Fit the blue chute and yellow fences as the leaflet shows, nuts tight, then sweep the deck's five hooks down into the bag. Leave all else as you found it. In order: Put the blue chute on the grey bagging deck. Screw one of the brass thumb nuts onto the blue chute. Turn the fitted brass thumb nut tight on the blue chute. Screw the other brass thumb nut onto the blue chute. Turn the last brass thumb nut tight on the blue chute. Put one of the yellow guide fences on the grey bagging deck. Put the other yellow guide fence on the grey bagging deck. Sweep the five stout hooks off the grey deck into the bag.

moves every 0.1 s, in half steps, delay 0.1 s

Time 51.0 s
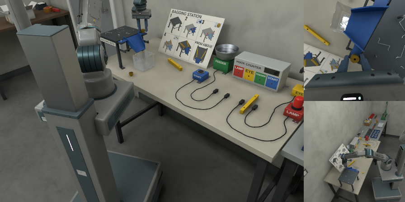C536 R475628611500600500402500520034e426541544

R500500500501388498500
R500500500500388500500
R502500501498388499500e524494490
R502500501498388499500
R498500499500388500500
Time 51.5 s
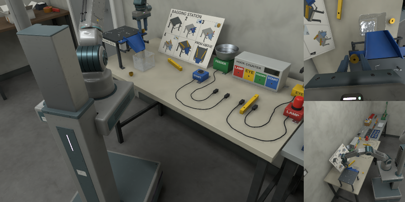C536 R475628611500600500442500419034e434537540

R501500498500388500500
R501500498500388497500
R499498502500388497500e520496490
R500498500500388500500
R500500500500404500466
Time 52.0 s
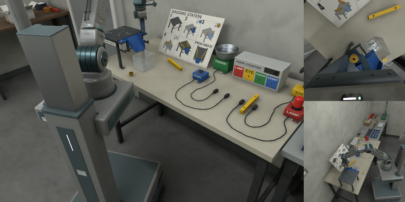C536 R475628611501600500531500405034e440536537

R501500498500480500500
R500500500500564500500
R501500498500606500500e471504513
R501500498502614501500
R501500498502614501500
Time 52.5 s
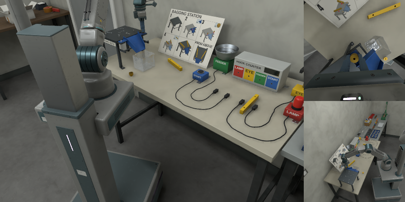C536 R475628611501600500497500400024e439536538

R501500498500614503500
R501500498500614503500e469508512
R501500498502614501500
R502500497502614501500
R502502497502614501500
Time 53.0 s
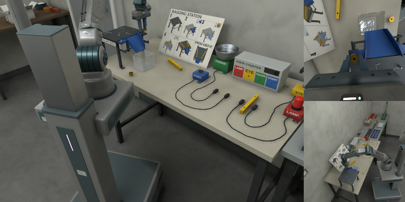C536 R475628612500600500412500452024e431538541

R502502497500614500500e468514514
R501502496500614500500
R501502496500614500500
R501502496500612503500e469518515
R501502496500612503500
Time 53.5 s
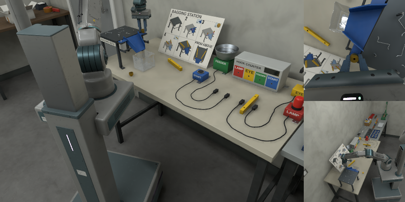C536 R475628612500600500414500552024e424542544

R500502497499614502500
R500502497500614503500
R500502497500614503500
R500502497502612501500e471524516
R500502497502612501500
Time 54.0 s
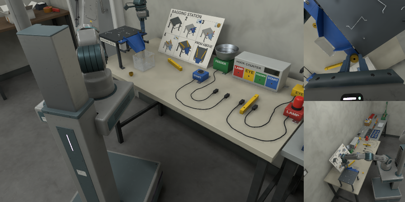C536 R475628612501600500492500600024e418546547

R500502497502614501500
R500502497502614501500e475526517
R500502497502612501500
R500502497502612501500
R500502497502614501500e479530515
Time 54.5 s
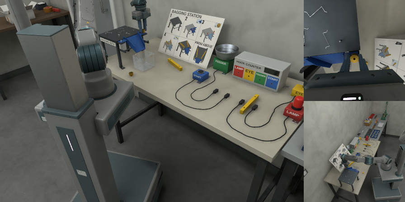C536 R475628611500600500587500549024e411554552

R500502497502606501500
R500502497500566500500
R501502498500524500500
hold
hold
